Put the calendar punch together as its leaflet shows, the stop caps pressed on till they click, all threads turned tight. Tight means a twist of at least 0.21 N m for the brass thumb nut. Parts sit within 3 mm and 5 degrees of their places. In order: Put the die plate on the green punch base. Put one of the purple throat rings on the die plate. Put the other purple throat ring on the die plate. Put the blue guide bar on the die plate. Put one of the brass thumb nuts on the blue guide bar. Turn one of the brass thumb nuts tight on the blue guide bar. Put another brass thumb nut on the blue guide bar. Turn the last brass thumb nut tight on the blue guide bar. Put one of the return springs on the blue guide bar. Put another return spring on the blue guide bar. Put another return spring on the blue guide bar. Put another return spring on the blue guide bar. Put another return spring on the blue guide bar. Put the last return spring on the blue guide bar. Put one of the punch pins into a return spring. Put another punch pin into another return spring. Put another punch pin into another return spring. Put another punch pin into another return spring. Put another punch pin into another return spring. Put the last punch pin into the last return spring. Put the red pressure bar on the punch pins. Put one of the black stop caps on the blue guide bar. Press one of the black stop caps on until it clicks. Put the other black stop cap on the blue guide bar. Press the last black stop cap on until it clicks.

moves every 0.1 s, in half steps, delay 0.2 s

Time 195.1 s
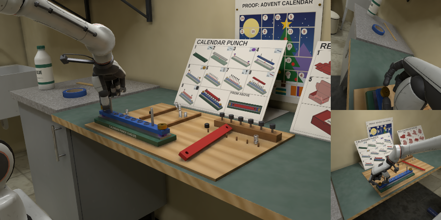C515 R443578533500600504493496600013t514541654i535588656m509562600r486558588l469558580e400482414

Rt502510498i496492498
Rt504510497i495491497
Rt505507498i496494498
Ri495495498
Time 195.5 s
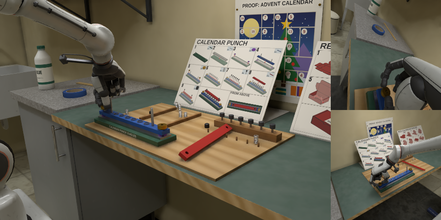C515 R442578533500600504494496600003t512547655i539580656m509562600r486558588l469558580e400482413

Rt506506497i495496497
Rt507506497i494496497
Rt508506497i494496497
Rt509506497i494495497
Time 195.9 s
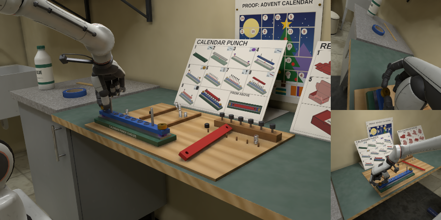C515 R442578533500600504494496600005t514546655i536582657m509562600r486558588l469558580e400482413

Rt508506497i494494497
Rt508507497
hold
Rt502498499i499502499
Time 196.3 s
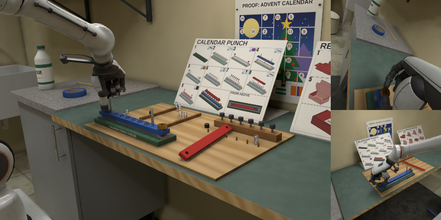C515 R442578533500600504493496600008t522544655i528585657m509562600r486558588l469558580e400482414

Rt500496499i499505499
Rt499496499i500504499
Rt495498500i505502500
Rt489501500i510498500
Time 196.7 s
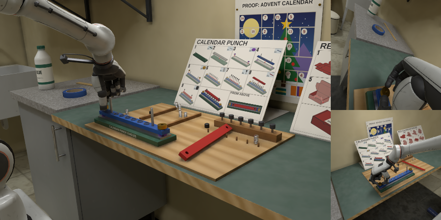C515 R443578533500600504493496600014t524541654i525589656m509562600r486558588l469558580e400482414

Rt486505500i513495500
Rt489506500i510494500
Rt496507500i504494500
Rt501509498i498492498
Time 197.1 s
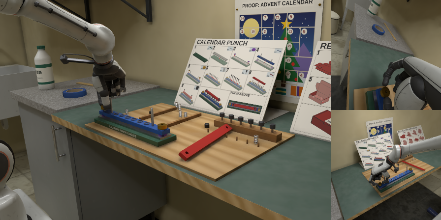C515 R442578533499600504494496600009t511543655i539585656m509562600r486558588l469558580e400482414

Rt504511497i495491497
Rt504508498
Rt505507498i496495498
Rt506506498i495495498
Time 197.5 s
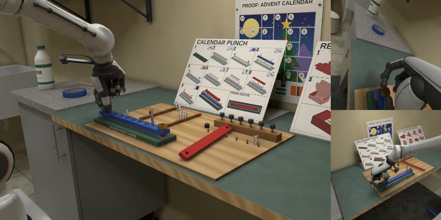C515 R442578533500600504494496600002t512548655i539580656m509562600r486558588l469558580e400482413

Rt507505497i494496497
Rt508505497i494496497
Rt509506496i494496496
Rt508506497i494495497
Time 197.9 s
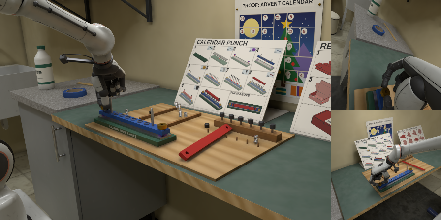C515 R442578533500600504494496600006t516546655i534583657m509562600r486558588l469558580e400482414

Rt508507497i495494497
Ri496493497
Rt502499499i497500499
Rt501497499i499503499
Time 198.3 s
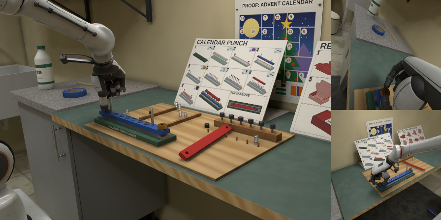C515 R442578533500600504493496600008t523544655i527585657m509562600r486558588l469558580e400482414

Rt500495499i500505499
Rt497497500i503503500
Rt491500500i508500500
Rt487504500i513496500
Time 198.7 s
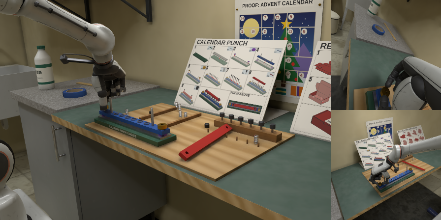C515 R443578533500600504493496600015t524540654i526590656m509562600r486558588l469558580e400482414

Rt487506500i513494500
Rt493506500i507494500
Rt499508499i500493499
Rt503511498i495491498
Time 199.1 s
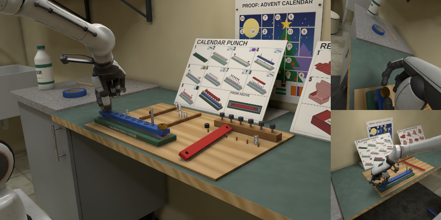C515 R442578533499600504494496600008t511544655i541584656m509562600r486558588l469558580e400482414

Rt504510497i495492497
Rt505507498i496495498
Ri495496497
Rt506505497i494496497
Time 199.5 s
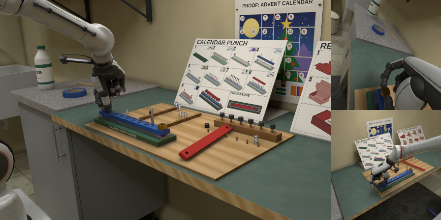C515 R442578533500600504494496600002t512548655i538580656m509562600r486558588l469558580e400482413

Rt507505497i494496497
Rt508505497i494495497
Rt509506497i495495497
Rt509506497i495494497
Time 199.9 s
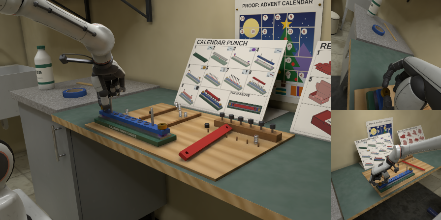C515 R442578533500600504493496600006t517545655i533584657m509562600r486558588l469558580e400482414

Ri496494497
Rt505507497
Rt501498499i498502499
Rt500495499i499505499
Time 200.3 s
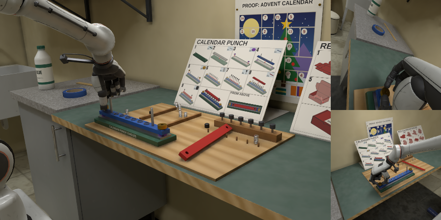C515 R442578533500600504493496600009t524544655i526585657m509562600r486558588l469558580e400482414

Rt498496500i501504500
Rt493498500i506502500
Rt488502500i511498500
Rt486505500i513495500
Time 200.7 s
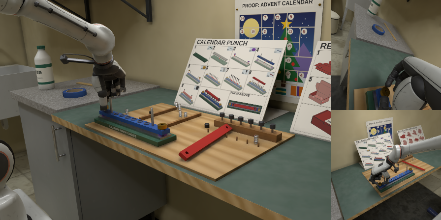C515 R443578533500600504493496600015t523540654i526590656m509562600r486558588l469558580e400482414

Rt491506500i509494500
Rt498507499i503493499
Rt502510498i497492498
Rt504511497i495491497
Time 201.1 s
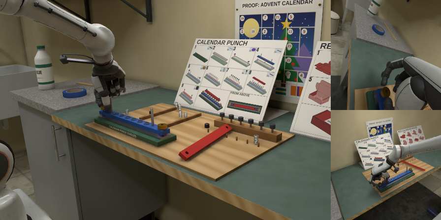C515 R442578533500600504494496600009t511543655i540584656m509562600r486558588l469558580e400482414

Rt504507498
Rt505506498i496495498
Rt506506498i495496498
Rt507505497i494496497
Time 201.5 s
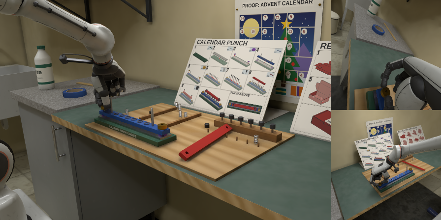C515 R442578533500600504494496600002t512548655i539580656m509562600r486558588l469558580e400482413

Rt508505497i494496497
Rt509505497i494495497
Rt508506497i494495497
Rt508507497i495494497
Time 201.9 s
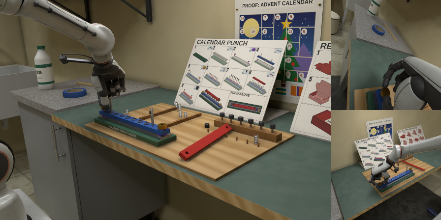C515 R442578533500600504493496600006t517545655i533584657m509562600r486558588l469558580e400482414

Rt506507497i497494497
Rt502499499i498501499
Rt501496499i499504499
R501500497t500495500i500504500
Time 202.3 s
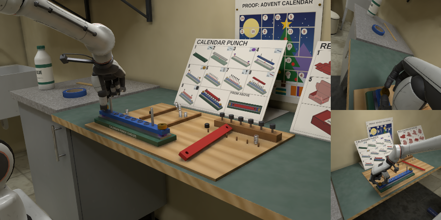C515 R443578533500600504493496600009t524544655i526586657m509562600r486558588l469558580e400482414

Rt496497500i504503500
Rt490500500i509499500
Rt486504500i513496500
Rt487506500i511494500
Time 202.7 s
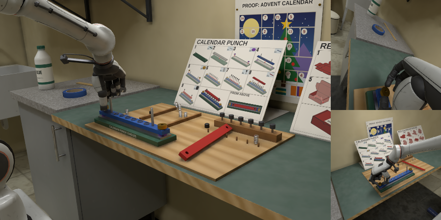C515 R443578533500600504493496600015t520540654i530590656m509562600r486558588l469558580e400482414

Rt494507500i505494500
Rt500509499i499493499
Rt504511497i495491497
Rt505508498
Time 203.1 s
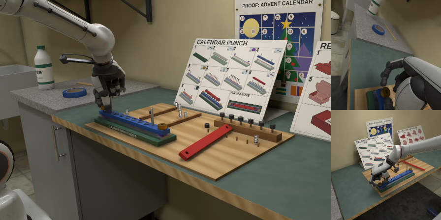C515 R442578533500600504494496600007t511545655i540583656m509562600r486558588l469558580e400482414

Ri496495498
Rt505506498i495495498
Rt506505497i494496497
Rt508505497i494496497
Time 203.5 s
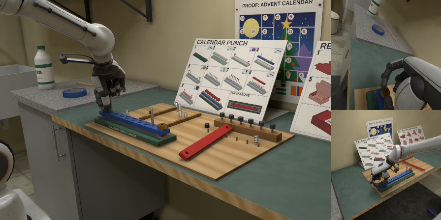C515 R442578533500600504494496600003t513547656i537581657m509562600r486558588l469558580e400482413

Rt508505496i494495496
Rt508506496i494495496
Rt508506497
Rt507507497i497494497
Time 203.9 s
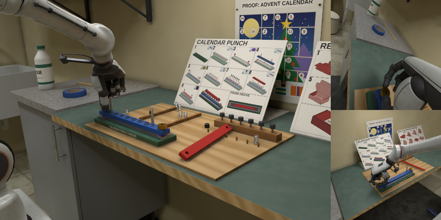C515 R442578533500600504493496600007t519545655i531584657m509562600r486558588l469558580e400482414

Rt503499500i497500500
Rt501497500i498503500
Rt500495500i499505500
Rt498496500i503504500
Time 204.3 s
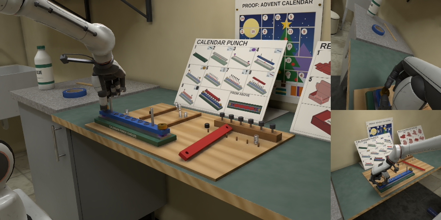C515 R443578533500600504493496600010t524543655i525587656m509562600r486558588l469558580e400482414

Rt492499500i507501500
Rt487503500i512497500
Rt486506500i512494500
Rt492507499i508494499
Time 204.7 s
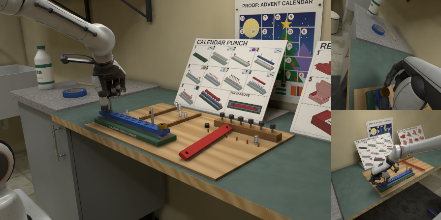C515 R443578533500600504493496600014t516540655i533589657m509562600r486558588l469558580e400482414

Rt498508499i501493499
Rt502510498i496492498
Rt504510498i495491498
Rt504507498i496494498
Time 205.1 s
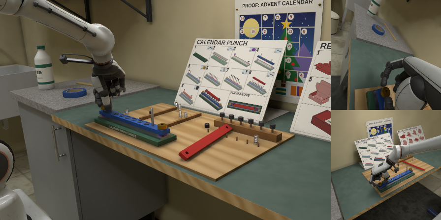C515 R442578533500600504494496600004t511547655i539582656m509562600r486558588l469558580e400482413

Rt505506497i496495497
Rt506506497i495496497
Rt507505497i494496497
Rt508505497i494496497
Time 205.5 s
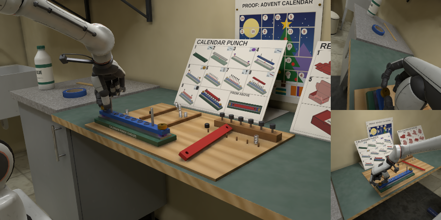C515 R442578533500600504494496600004t513547655i536582657m509562600r486558588l469558580e400482413

Rt509506496i494495496
Rt508506496i495494496
Rt507507497i495494497
Rt506507497
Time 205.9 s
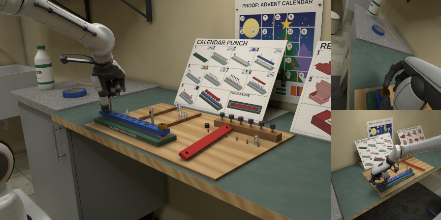C515 R442578533500600504493496600008t521545655i529585657m509562600r486558588l469558580e400482414

Rt502498500i498502500
Rt500496500i500505500
Rt499495500i501505500
Rt494497500i505502500
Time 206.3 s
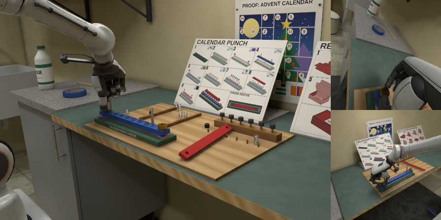C515 R443578533500600504493496600010t525543655i525586656m509562600r486558588l469558580e400482414

Rt489501500i511498500
Rt486505500i513495500
Rt489507499i510494499
Rt496507499i504494499
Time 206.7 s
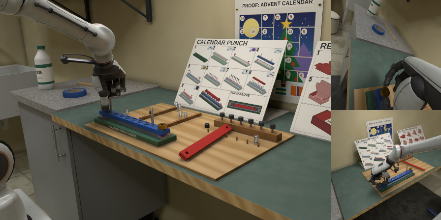C515 R443578533500600504493496600012t513542655i536588657m509562600r486558588l469558580e400482414

Rt501509498i498492498
Rt504511498i495491498
Rt504508498i495494498
Rt505506498
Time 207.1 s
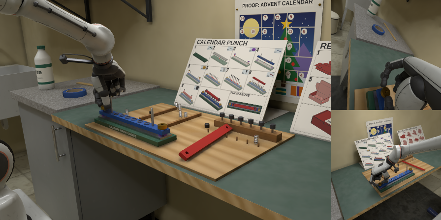C515 R442578533500600504494496600002t512548654i539580655m509562600r486558588l469558580e400482413

Rt506506497i495496497
Rt507505497i495496497
Rt508505497i494496497
Rt508505497i494495497
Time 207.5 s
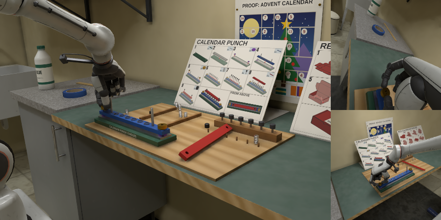C515 R442578533500600504494496600005t515547655i536582657m509562600r486558588l469558580e400482414

Rt508506497i494495497
Rt507506497i495494497
Rt507507497
Rt503499499i498501499
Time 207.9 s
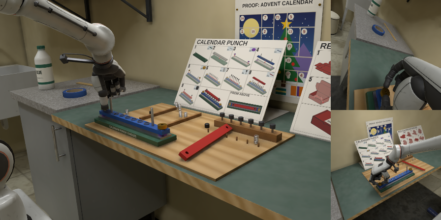C515 R442578533500600504493496600008t521545655i529585657m509562600r486558588l469558580e400482414

R501502497t501496499i499504499
Rt500495500i499505500
Rt497496500i503503500
Rt491500500i508500500
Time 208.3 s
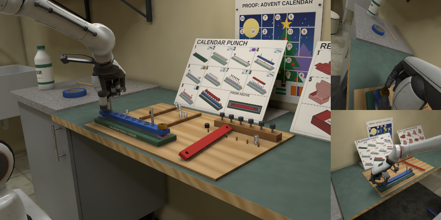C515 R443578533500600504493496600013t524541654i525589656m509562600r486558588l469558580e400482414

Rt487504500i513496500
Rt487506500i512494500
Rt493507500i507494500
Rt499508499i500493499
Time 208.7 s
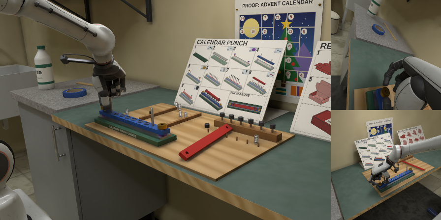C515 R443578533500600504493496600012t513542654i537587656m509562600r486558588l469558580e400482414

Rt503511498i495492498
Rt504510497i495492497
Rt505507498i496495498
Rt506506497i496495497
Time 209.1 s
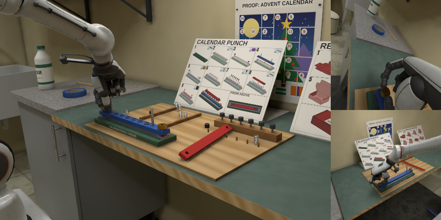C515 R442578533500600504494496600002t512548655i538580656m509562600r486558588l469558580e400482413

Rt506505497i494496497
Rt507505497i494496497
Rt508505497i493496497
Rt508506497i494495497
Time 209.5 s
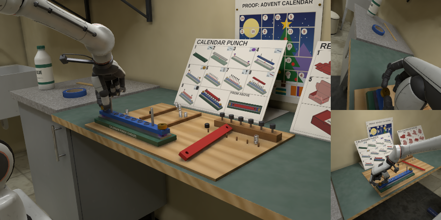C515 R442578533500600504494496600005t515546655i534583657m509562600r486558588l469558580e400482414

Rt508506497i495494497
Rt507507497i496494497
Rt506507497
Rt502498499i499503499
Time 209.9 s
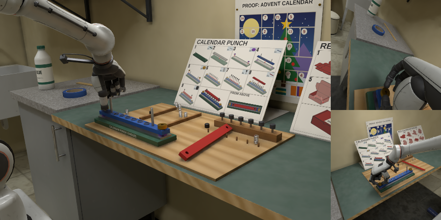C515 R442578533500600504493496600008t522544655i528585657m509562600r486558588l469558580e400482414

Rt501495499i500505500
Rt498496499i501505500
Rt493498500i506502500
Rt487502500i511498500
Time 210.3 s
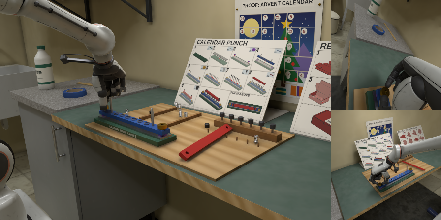C515 R443578533500600504493496600013t525541654i525589656m509562600r486558588l469558580e400482414

Rt486505500i513494500
Rt490506500i509494500
Rt497507499i502493499
Rt502510498i497492498
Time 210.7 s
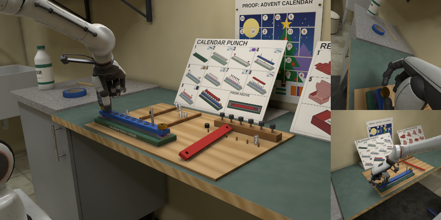C515 R443578533499600504494496600011t511542654i539586656m509562600r486558588l469558580e400482414

Rt504511497i495491497
Rt505507499i496494498
Ri496495498
Rt506506498i495496497
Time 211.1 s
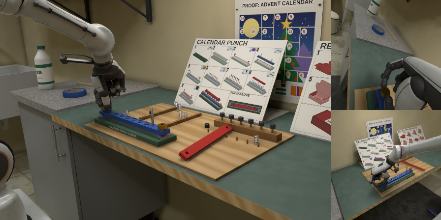C515 R442578533500600504494496600002t512548655i538580656m509562600r486558588l469558580e400482413

Rt507505497i494496497
Rt508505497i494496497
Rt509505497i494495497
Rt508506497i494495497
